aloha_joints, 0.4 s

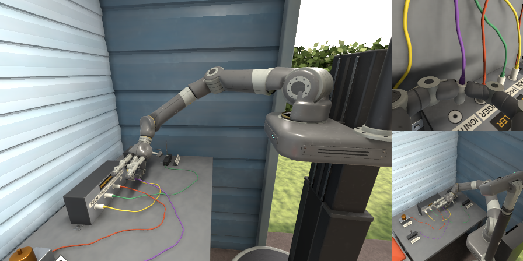R joints 42 84 51 70 -34 55 -117, 721 16 47, 9 62 -78, -5 79 61, 6, tips 0 -11 157, 30 124 158, 0 19 158, -30 124 158. Torso joints 932. Base. Camera 310 646 509, 17 -93 -31, -98 -18 -2
[0.726, 1.471, 0.886, 1.230, -0.598, 0.952, -2.043, 0.04, 0.000, -0.011, 0.157, 0.030, 0.124, 0.158, 0.000, 0.019, 0.158, -0.030, 0.124, 0.158, 0.932, 0.000, 0.000, 0.000]

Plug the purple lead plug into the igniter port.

[0.691, 1.509, 0.893, 1.122, -0.611, 1.056, -2.123, 0.00, 0.000, 0.004, 0.147, 0.030, 0.126, 0.156, 0.000, -0.006, 0.143, -0.030, 0.125, 0.156, 0.932, 0.000, 0.000, 0.000]
